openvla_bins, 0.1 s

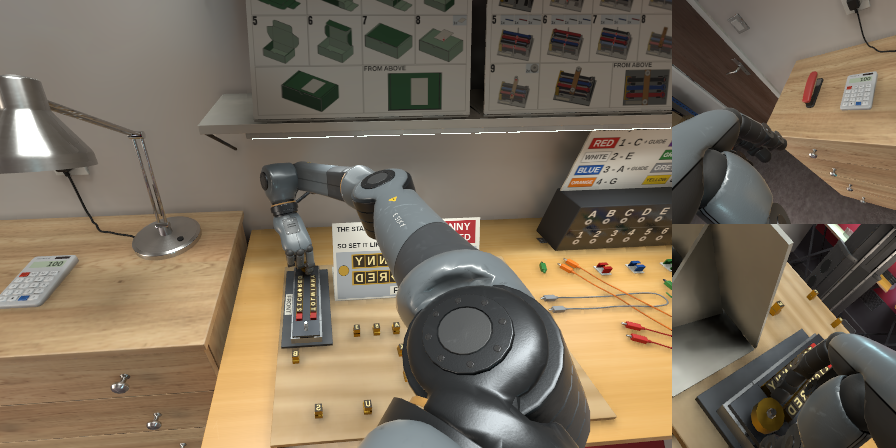R -85 103 775, -2 79 61, 38 57 -73, 16, tips 16 24 124, 26 69 125, 6 45 63, -13 42 57. L -534 103 179, 0 79 61, 78 38 -50, 96, tips 17 13 122, 29 -106 123, 6 -107 125, -18 -107 121. Base. Head -51 38. Camera 1493, 0 -79 -61

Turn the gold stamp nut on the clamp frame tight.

129 128 128 129 94 101 56 128 128 128 128 128 128 128 127 130 128 128 129 128 128 128 128 128 128 255 128 128 128 128 128 128 128 128 128 128 128 128 128 128 128 128 128
